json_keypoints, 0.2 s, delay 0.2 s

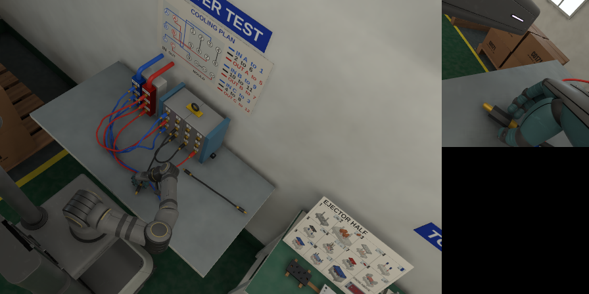R 323 19 20, -13 2 -99, -34 94 6, 24, tips 13 21 104, 17 57 105, 4 58 105. Base. Camera -75 -430 1392, 50 19 -84, 61 -77 19
{"arm": {"points": [338.8, 16.9, 139.2, 330.1, -1.7, 19.0, 315.2, 39.6, 21.7], "thumb": [12.5, 20.7, 104.2], "index": [17.3, 57.1, 105.0], "middle": [3.7, 57.5, 104.9]}, "base": [0.0, 0.0, 0.000]}

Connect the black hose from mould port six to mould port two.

{"arm": {"points": [339.1, 16.5, 139.2, 330.3, -1.1, 19.0, 316.2, 38.0, 21.5], "thumb": [12.5, 22.7, 104.2], "index": [17.3, 55.1, 105.0], "middle": [3.7, 55.5, 104.9]}}
